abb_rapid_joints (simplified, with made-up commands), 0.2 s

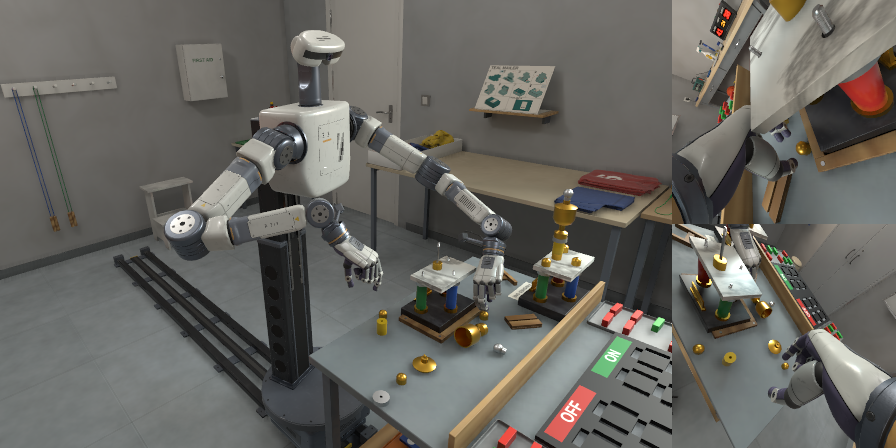R joints -16 63 3 136 47 -65 26, 401 -299 202, 0 0 -100, 96 26 0, 32, tips 15 14 125, 15 79 126, 7 44 74, -10 40 66, -21 39 59. L joints 61 10 -78 43 101 -50 -83, 648 2 57, 21 -2 -98, 9 100 0, 34, tips 15 -22 125, 23 -71 126, 7 -71 126, -10 -40 66, -22 -39 60. Torso joints 808. Base. Camera 870 -1145 775, -50 78 -38, 85 53 -3
T_ROB_R: MoveAbsJ [-15.9,63.3,3.1,136.1,46.5,-65.3,26.4], v10, fine, tool0;
T_ROB_R: g_MoveTo 31.9;
T_ROB_R: Set_thumb [14.9,14.5,124.5];
T_ROB_R: Set_index [14.6,79.0,125.9];
T_ROB_R: Set_middle [6.6,43.6,74.3];
T_ROB_R: Set_ring [-9.6,40.2,65.6];
T_ROB_R: Set_little [-21.1,39.1,59.4];
T_ROB_L: MoveAbsJ [61.1,9.9,-78.0,43.3,100.8,-50.4,-82.7], v10, fine, tool0;
T_ROB_L: g_MoveTo 34.3;
T_ROB_L: Set_thumb [14.6,-22.1,124.7];
T_ROB_L: Set_index [23.5,-71.4,125.5];
T_ROB_L: Set_middle [6.6,-71.3,125.6];
T_ROB_L: Set_ring [-10.1,-40.0,65.9];
T_ROB_L: Set_little [-21.7,-38.6,59.7];
Set_torso [807.7];
Set_base [0.0,0.0,0.0];

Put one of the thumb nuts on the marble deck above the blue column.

T_ROB_R: Set_thumb [14.8,14.6,124.5];
T_ROB_R: Set_index [15.0,79.7,125.8];
T_ROB_R: Set_middle [6.6,43.7,73.7];
T_ROB_R: Set_ring [-9.7,40.2,65.1];
T_ROB_R: Set_little [-20.9,39.0,59.4];
T_ROB_L: MoveAbsJ [59.1,7.4,-76.9,38.4,101.0,-49.5,-86.2], v150, fine, tool0;
T_ROB_L: g_MoveTo 34.0;
T_ROB_L: Set_thumb [14.5,-22.2,124.8];
T_ROB_L: Set_middle [6.7,-71.4,125.7];
T_ROB_L: Set_ring [-10.1,-40.0,65.8];
T_ROB_L: Set_little [-21.4,-38.6,59.7];
Set_base [0.0,-0.1,0.0];
